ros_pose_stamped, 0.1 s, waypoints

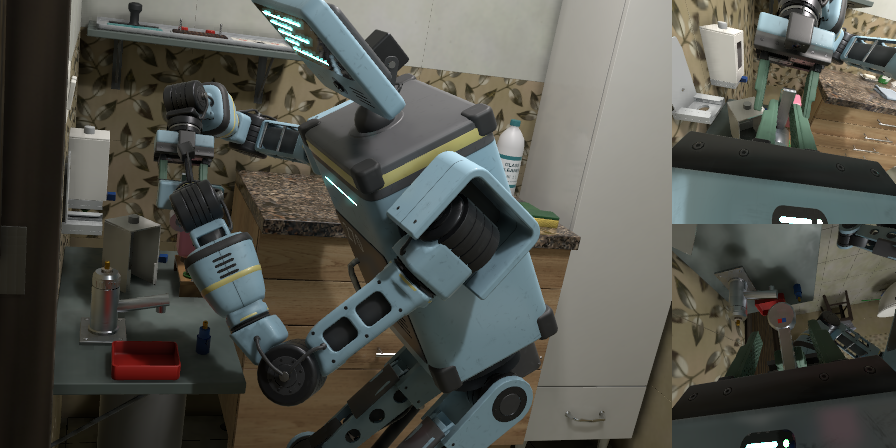R 413 -211 995, 6 66 -75, -100 6 -3, 62. L 416 -174 1015, -7 -99 -15, -100 7 -3, 17. Base. Camera 672 1279 1441, -35 -89 -30, -94 32 14
right_pose: {position: {x: 0.4126, y: -0.2115, z: 0.9947}, orientation: {x: -0.647, y: 0.676, z: 0.232, w: 0.266}}
right_gripper: {position: 0.0618}
left_pose: {position: {x: 0.4157, y: -0.1744, z: 1.0146}, orientation: {x: 0.509, y: -0.564, z: 0.452, w: 0.468}}
left_gripper: {position: 0.0170}
base: {forward: 0.0000, left: 0.0000, turn_left: 0.000}

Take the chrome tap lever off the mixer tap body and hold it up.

right_pose: {position: {x: 0.4129, y: -0.2086, z: 0.9906}, orientation: {x: -0.649, y: 0.675, z: 0.229, w: 0.265}}
left_pose: {position: {x: 0.4160, y: -0.1743, z: 1.0146}, orientation: {x: 0.507, y: -0.567, z: 0.452, w: 0.467}}
left_gripper: {position: 0.0000}
base: {forward: -0.0002, left: 0.0000, turn_left: 0.000}
